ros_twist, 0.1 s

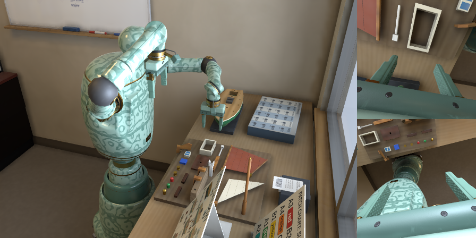R 303 -200 1278, 0 0 -100, 0 -100 0, 110. L 451 108 960, 0 1 -100, -100 1 0, 72. Base. Camera 752 -1245 1800, -29 82 -50, 94 33 -1

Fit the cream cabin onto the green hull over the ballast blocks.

right_twist: {linear: {x: 0.000, y: 0.000, z: 0.000}, angular: {x: 0.00, y: 0.00, z: 0.00}}
right_gripper: {position: 0.110}
left_twist: {linear: {x: -0.010, y: -0.127, z: -0.082}, angular: {x: 0.00, y: 0.00, z: 0.00}}
left_gripper: {position: 0.072}
cmd_vel: {linear: {x: 0.000, y: 0.000}, angular: {z: 0.00}}
